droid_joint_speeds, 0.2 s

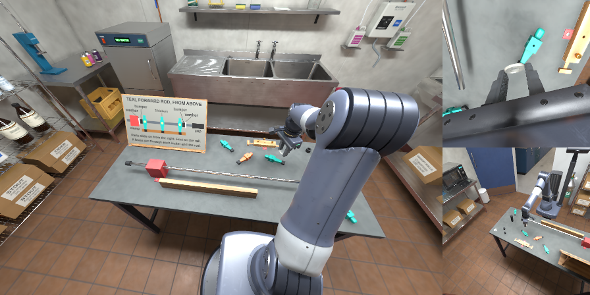R joints 8 33 83 -2 62 59, 524 -69 979, 2 -3 -100, 91 41 1, 31. Torso joints 502. Base. Head 8 48. Camera 19 164 1526, 66 9 -74, 14 -99 0

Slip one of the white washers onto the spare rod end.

[0.72, -0.14, -0.02, 0.65, 0.65, -0.59, 1.00, 0.000, 0.000, 0.000, 0.00, 0.00, 0.00]
